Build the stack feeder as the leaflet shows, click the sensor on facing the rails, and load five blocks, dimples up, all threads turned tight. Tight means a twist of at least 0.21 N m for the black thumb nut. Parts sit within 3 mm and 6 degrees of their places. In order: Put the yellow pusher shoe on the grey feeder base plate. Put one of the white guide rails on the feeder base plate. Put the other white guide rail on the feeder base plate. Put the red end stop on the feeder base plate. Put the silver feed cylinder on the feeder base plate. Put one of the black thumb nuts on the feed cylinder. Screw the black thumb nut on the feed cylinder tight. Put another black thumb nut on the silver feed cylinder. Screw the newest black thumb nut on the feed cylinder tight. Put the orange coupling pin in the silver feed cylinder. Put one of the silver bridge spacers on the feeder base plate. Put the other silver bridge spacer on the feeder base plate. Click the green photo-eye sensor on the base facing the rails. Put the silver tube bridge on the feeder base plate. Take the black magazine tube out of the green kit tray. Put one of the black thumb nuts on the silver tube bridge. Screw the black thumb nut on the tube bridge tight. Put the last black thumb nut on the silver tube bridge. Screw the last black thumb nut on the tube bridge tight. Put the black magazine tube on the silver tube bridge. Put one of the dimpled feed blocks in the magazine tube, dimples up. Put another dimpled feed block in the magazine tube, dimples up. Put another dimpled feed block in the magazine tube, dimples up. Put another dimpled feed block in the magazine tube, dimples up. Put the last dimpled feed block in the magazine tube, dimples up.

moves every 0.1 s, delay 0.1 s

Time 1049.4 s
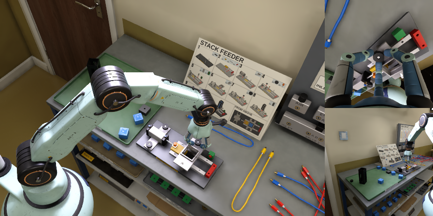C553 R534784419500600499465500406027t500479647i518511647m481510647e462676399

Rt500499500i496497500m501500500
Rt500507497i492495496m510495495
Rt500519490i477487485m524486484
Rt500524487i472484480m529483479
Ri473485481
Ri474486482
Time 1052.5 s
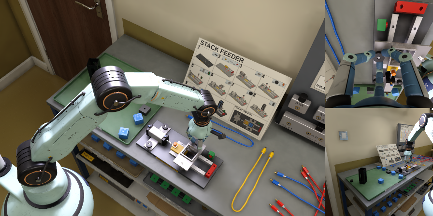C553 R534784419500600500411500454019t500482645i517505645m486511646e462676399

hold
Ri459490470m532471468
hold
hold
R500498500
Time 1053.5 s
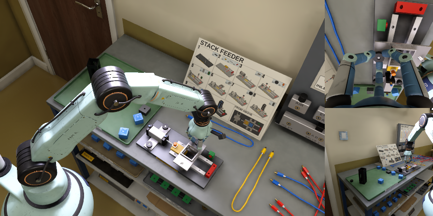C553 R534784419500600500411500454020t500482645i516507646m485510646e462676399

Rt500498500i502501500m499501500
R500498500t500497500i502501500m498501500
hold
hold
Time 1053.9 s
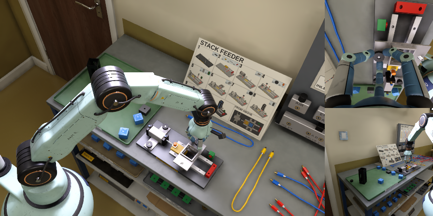C553 R534783419500600500411500454026t500479646i519508646m483512647e462676399

Rt500501500
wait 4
R500502500
hold
hold
hold
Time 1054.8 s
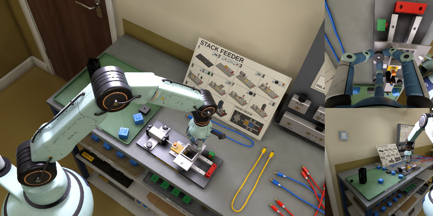C553 R534784419500600500411500454025t500480646i519508646m483512647e462676399

hold
R500500500500498500500
R500500500500486500500
R500500500500474500500
R500500500500469500500
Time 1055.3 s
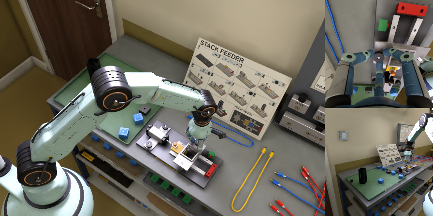C553 R534784419500600500416500446025t500480646i519508646m483512647e462676399

R499500500500468500500
R499500500500468500500
R500500499500471499500t500501499
R500500500500482499500
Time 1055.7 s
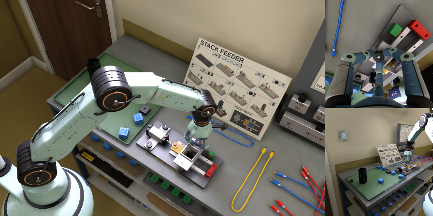C553 R534784419500600500455500411026t500479646i519509646m482512647e462676399

R500500500
R500500500500499501500
hold
hold
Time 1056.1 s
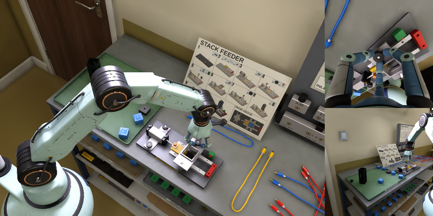C553 R534784419500600500465500406026t500480645i519508646m483512647e462676399

Rt500497501i495500500m504496500
hold
Ri500502500m501497500
Rt500510496i485493492m514491491
Rt500523489i472486481m528483479
Rt500529483i463480470m536478468
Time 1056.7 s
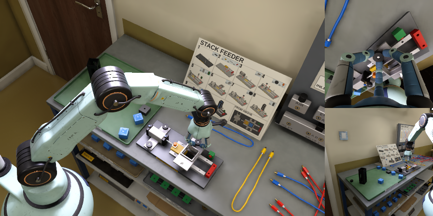C553 R534784418500600500465500406022t500480645i517508646m485510646e462676399

hold
Ri466480471
Ri467480472
hold
Ri467479472m534478470
R500499501500501499500
R500499501500507499500
R500499501500513500500
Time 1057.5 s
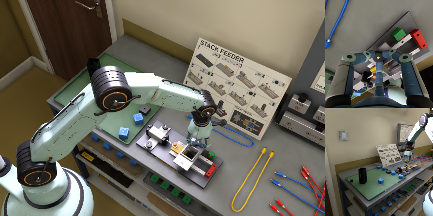C553 R534784419500600500463500407019t500481645i515509645m486510646e462676399

R500499500500516500500
R501499500500516500500
R501499500500516500500i465482471m531476471
R501499500500517500500
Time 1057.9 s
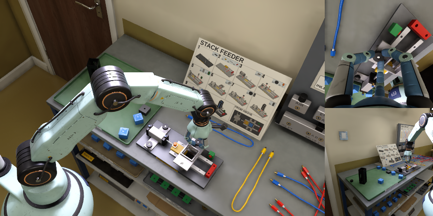C553 R534784419500600500441500420019t500481645i518505645m490512645e462676399

R502499500500517500500i463485471m528474472
R502499499500516500500i462486471m526473473
R502499499500513500500i461488471m524471473
R502499499500509500500
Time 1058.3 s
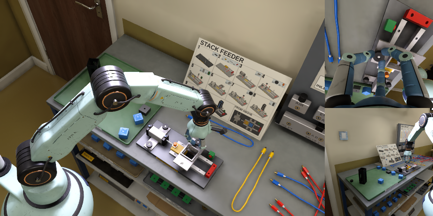C553 R534784419500600500426500433020t500481645i519504645m492514645e462676399

R502499499500507500500i460488470m523470473
R502499499500507500500
R502499499500507500500i459489470m523469473
R502499498500507500500
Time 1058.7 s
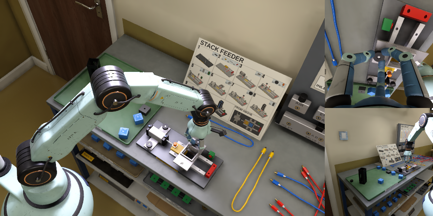C553 R534784419500600500420500440020t500481645i519504645m492513645e462676399

R500500500500500500500t501527483i459490470m522467472
R500500500500497500500
hold
hold
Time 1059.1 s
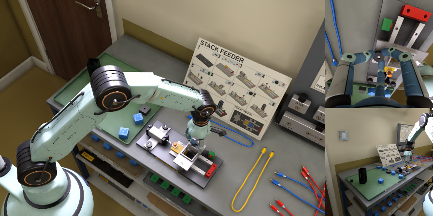C553 R533784419500600500420500440019t500481645i518505645m491512645e462675399

Rt501527483i459491470m522467472
Rt501524486i463487473m523471475
R501500500500496500500t500510495i484495492m511488492
R501500500500490500500t500499500i501500500m499500500
R501500500500491500500t500497500i502501500m498501500
Rt500497500i502501500m498501500
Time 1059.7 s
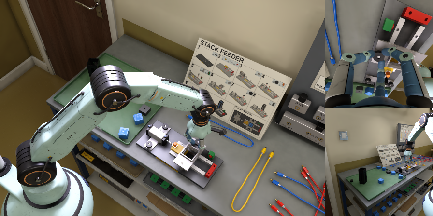C553 R534784419501600500425500434022t500480645i520505646m490513645e462675399

hold
Rt500501500
Rt500502500
Rt500502500
R500499500t500499500i501501500m499500499
R499479501500497501500
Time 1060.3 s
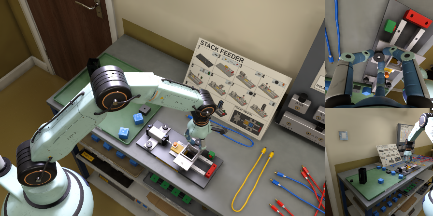C553 R534784419500600500427500432026t500479645i521506646m488515646e462676399

R498454502500492500500m498500499
R490445510500485500500t500498501i502503500m494501501
R479450521500478501500t500497501i501504500m492500501
R469466534500474500500t500497501i501505500m493499501
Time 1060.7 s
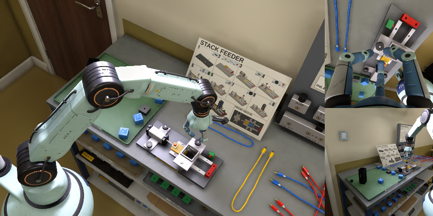C553 R532768421500600500436500423029t500477645i523508646m485515645e456669398

R462484542500474500500t500497501i500503501m495499501
R459495545499475501500i500502501m497499501
R458498545500474501500
R459499545500475501500i500501500
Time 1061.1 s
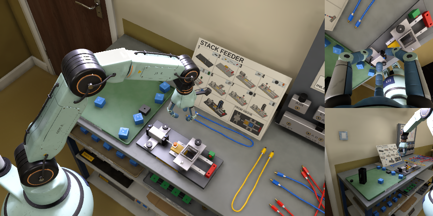C553 R516759438501600499471499404036t500474646i523512647m478514646e444662403

R458500546500475501500
R458501546501475501500
R458500546501474500500
R458500545501475500500
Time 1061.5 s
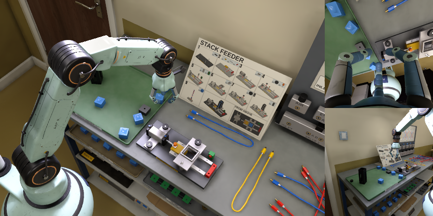C553 R495759461500600499515499401037t500474647i523513647m477513646e434660411

R458500545500475501500
R459500545500475501500
R458500546501475501500
R458500545501475501500
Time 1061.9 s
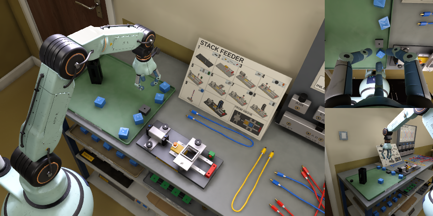C553 R479758479501600499547499412037t500474647i523513647m477513646e429661417

R458499546501474501500
R458500546501474500500
R458500545501475500500
R458500545500475501500
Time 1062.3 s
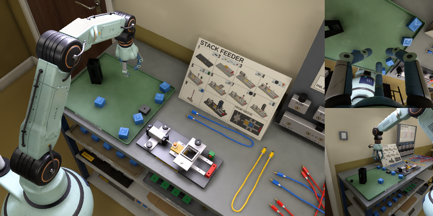C553 R460758499500600500578500437037t500474647i523513647m477513646e423665426

R458500546500474501500
R459500545501475500500
R458500545501475500500
R457501546501474500500
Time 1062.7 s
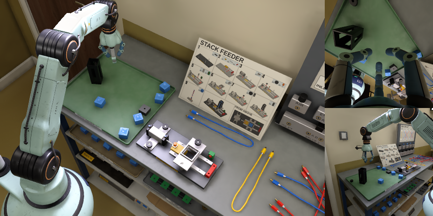C553 R440758521500600500597500476037t500474647i523513647m477513646e415676442

R458503546501474501500
R462515542500475501500
R467529536501475500500
R478543525501475500500
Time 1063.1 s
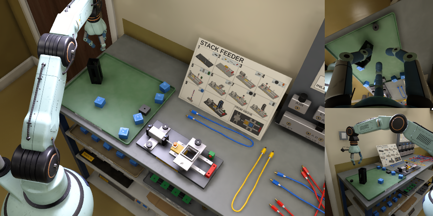C553 R422763540500600499599500516037t500474647i523513647m477513646e408696456

R490552512501477500500
R497549505501483500500
R500538501501490500500
R500524500
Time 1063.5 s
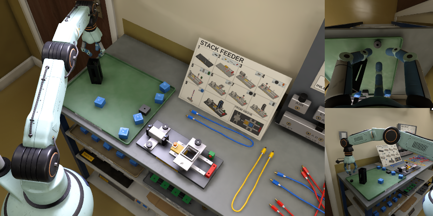C553 R417781546500600500590500543037t500474647i523513647m477513646e407704460

R500509500500499500500
hold
hold
hold
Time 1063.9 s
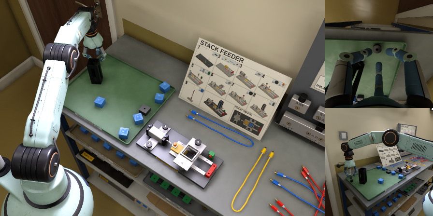C553 R417787546500600500589500546037t500474647i523513647m477513646e407706461

R499507498500499500500
R497514496
R497514497
R499511499
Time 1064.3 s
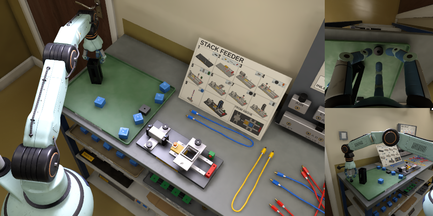C553 R416791545500600500588500547037t500474647i523513647m477513646e407706461

R500509500
R500506500
R500503499
R500502497
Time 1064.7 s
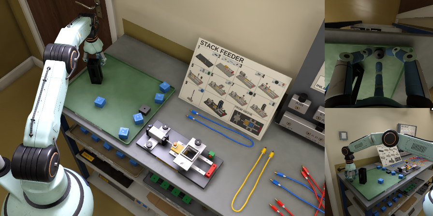C553 R416794544500600500588500547037t500474647i523513647m477513646e407707462

R499502496
R499503496
R499504496
R499504497
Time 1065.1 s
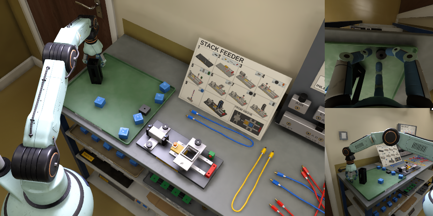C553 R416796543500600500588500547037t500474647i523513647m477513646e407705461

R499503497
R499502497
R500500497
R500500497
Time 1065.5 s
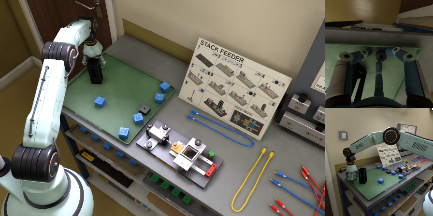C553 R416797541500600500588500547037t500474647i523513647m477513646e407703460

R501500501
R502500504
R502501504
hold
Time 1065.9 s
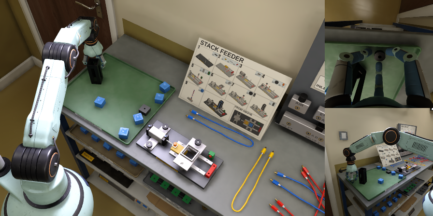C553 R416797542500600500588500547037t500474647i523513647m477513646e407704460

hold
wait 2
Rt500505500i496498500m504497500
hold
Rt500505500i495498500m504497500
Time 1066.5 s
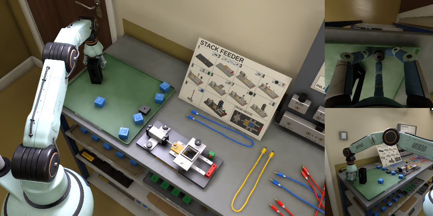C553 R416797542500600500588500547033t500476647i522512647m479512647e407705461

Rt500505500i495497500m504498500
Rt500505500i496497500m504498500
Rt500505500i495497500m504498500
Rt500501499i498499499m502499499
R500500500t500505497i493495496m506496496
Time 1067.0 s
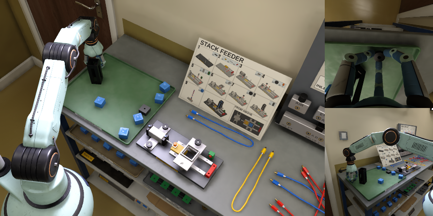C553 R416797542500600500588500547023t500481647i518511648m483510647e407705461

Rt500509495i488492493m511493494
Rt500512495i485491492m514492493
Rm513493494
Rm513494494
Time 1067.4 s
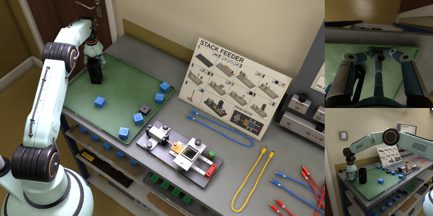C553 R416797542500600500588500547021t500482646i517510646m484508646e407705461

hold
hold
R500473500500499500500
R500447500
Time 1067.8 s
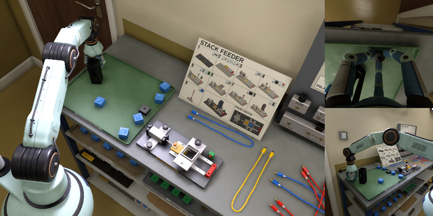C553 R416797542500600500588500547021t500482646i517510646m484509646e407705461

R501437499500498500500
R502439496500496500500
R509444488500496500500
R517450476499497500500
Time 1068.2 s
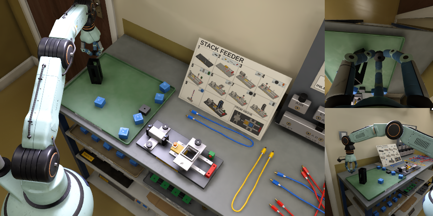C553 R417772542500600501586500550021t500482646i517510646m484509646e407694456

R526468463499497500500
R532484454499496500500
R534494451499496500500
R535498450500497500500
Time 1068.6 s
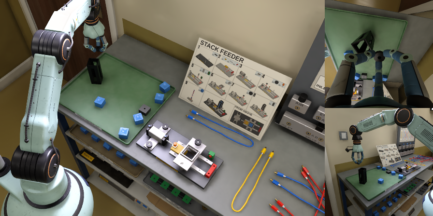C553 R429757524500600500583500556021t500482646i517510646m484509646e412672439

R535500449500497500500
R536500449499496500500
R536500450499496500500
R536501450499497500500
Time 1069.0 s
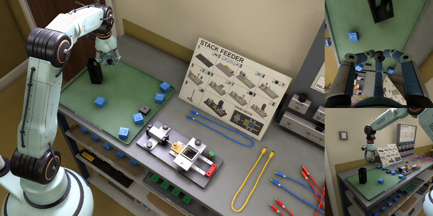C553 R443756504500600501580500560021t500482646i517510646m484509646e416663427

R535500449499497500500
R535500450499497499500i487490493m513495494
R535500450499496499500
R535500450499496500500
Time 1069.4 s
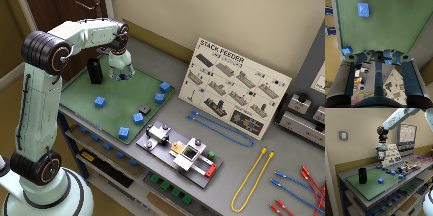C553 R458757482500600501577500564021t500482646i517510647m484509646e419655413

R536500450499497500500
R536500451499497499500
R536501450499496499500
R535500450499496499500
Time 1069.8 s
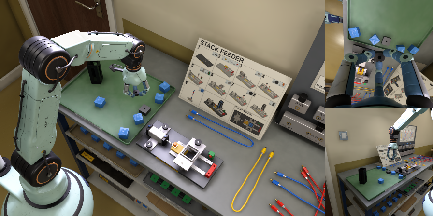C553 R474757459499600501573500568021t500482646i517510647m485510646e422652403

R536500450499497500500
R536500450499497500500
R537501449499497499500
R536500450499497499500t500510495i485491492m512494494
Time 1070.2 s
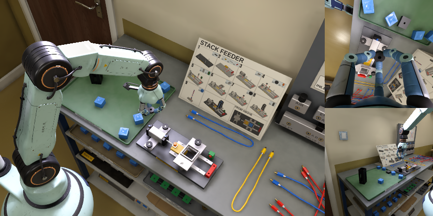C553 R491757434499600501569500572021t500482646i517510647m485510646e427651395

R536500450499496499500
R536501450499496499500
R536506450499497500500
R534514454499497500500
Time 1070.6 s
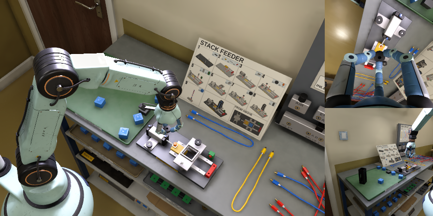C553 R505757414499600501565499576021t500482646i517510647m484509646e432652391

R527529464499496499500
R519541475499497499500
R510542487499498499500
R504535497
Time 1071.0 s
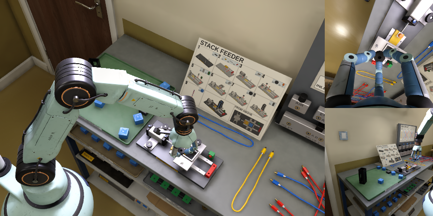C553 R516768398499600501562500579021t500482646i517510647m484509646e444658387

R501520501
R500507501
hold
hold
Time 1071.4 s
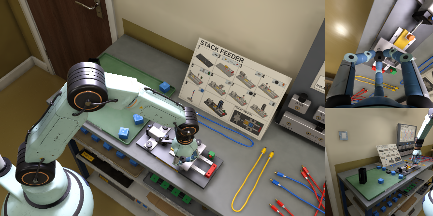C553 R517778397500600500561500579021t500482646i517510647m484509646e449661388

hold
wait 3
R500501499
R500502499
R500504499
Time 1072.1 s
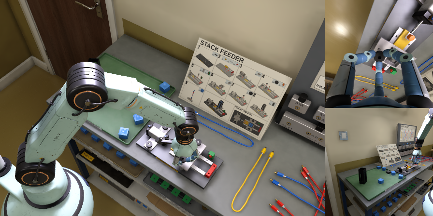C553 R517778396500600500561500579021t500482646i517510647m484509646e449661388

R500505500
R499506500
R499506500
R500506500
